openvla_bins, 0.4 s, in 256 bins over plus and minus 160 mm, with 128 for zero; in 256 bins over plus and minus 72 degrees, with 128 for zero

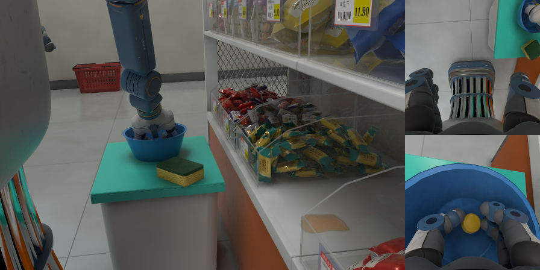R -118 13 1067, 9 61 79, 98 -21 5, 23, tips 0 -23 115, 15 21 116, -15 24 117. L -387 -184 803, 4 95 30, 99 -8 11, 115, tips 0 72 116, 15 -71 117, -15 -71 117. Camera 349, -4 -95 -30

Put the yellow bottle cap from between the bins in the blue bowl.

128 126 127 128 128 128 60 128 124 129 128 129 128 127 133 129 128 128 128 128 128 128 255 128 128 128 128 128 128 128 128 128
